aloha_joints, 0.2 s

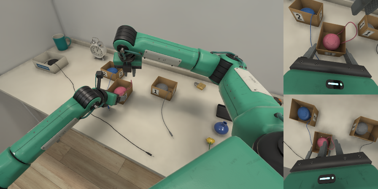R joints 71 43 -65 105 -121 102 83, 638 -255 920, 29 -16 -94, -51 -86 -1, 26. L joints 54 10 -69 91 -143 54 22, 634 -169 824, 47 -61 -64, -79 -61 0, 88. Torso joints 559. Camera 127 -40 1351, 61 -33 -72, -48 -88 0
[0.951, 0.167, -1.207, 1.585, -2.500, 0.944, 0.388, 0.80, 1.241, 0.754, -1.131, 1.826, -2.109, 1.788, 1.450, 0.24, 0.559]

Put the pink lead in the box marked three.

[0.951, 0.167, -1.207, 1.586, -2.498, 0.946, 0.388, 0.75, 1.154, 0.812, -1.062, 1.878, -2.051, 1.696, 1.548, 0.18, 0.559]
